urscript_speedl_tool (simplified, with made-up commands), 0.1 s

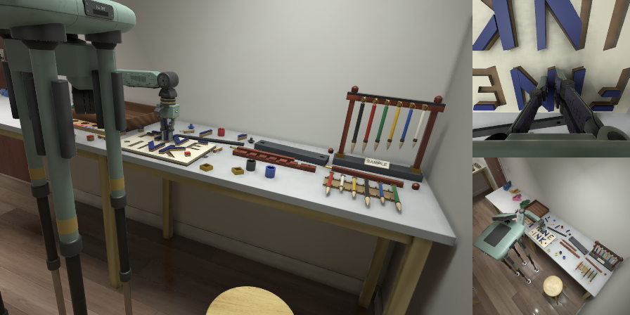R -271 403 1242, 0 100 0, -93 0 38, 12. Base. Camera 1243, 3 36 93, 100 -8 0

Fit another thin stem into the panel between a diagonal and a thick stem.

speedl(in_tool([0.000, 0.000, 0.011, 0.00, 0.00, 0.00]), a=5)
rq_move(255)
set_base([0.000, 0.000, 0.00])
